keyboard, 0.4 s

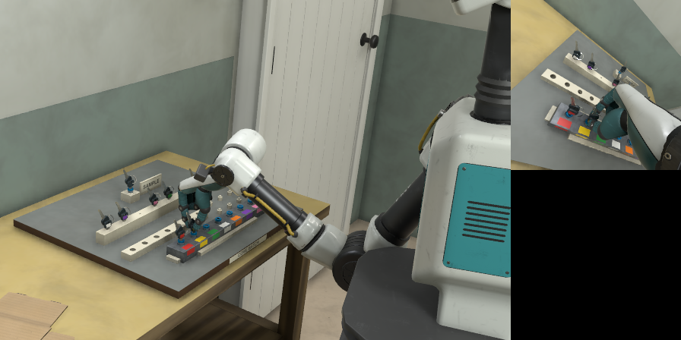R -70 697 1391, -1 100 1, -79 -1 62, 0, tips 14 38 124, 18 56 126, 7 45 62, -10 43 56, -22 42 51. Base. Camera 773, 3 38 93, 100 -9 0

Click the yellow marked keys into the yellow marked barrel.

> a2 r15 w1 thumb -1 -10 5 index -1 8 5
